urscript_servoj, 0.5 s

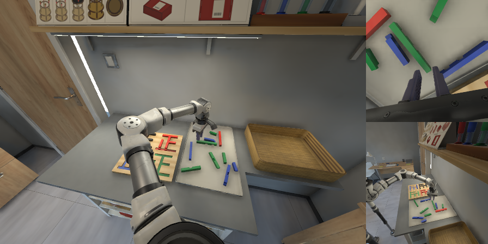R joints -37 98 97 89 82 84 70, 799 -69 62, 0 0 -100, -86 51 0, 24. Torso joints 615. Base. Head 3 38. Camera 256 4 599, 79 4 -62, 5 -100 0
servoj([-0.6455, 1.7101, 1.6892, 1.5541, 1.4320, 1.4585, 1.2145])
rq_move(199)
set_torso([0.615])
set_base([0.000, 0.000, 0.0000])
set_head([0.0519, 0.6636])

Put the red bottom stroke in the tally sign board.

servoj([-0.3792, 1.6661, 1.6676, 1.3792, 1.4638, 1.4882, 2.0701])
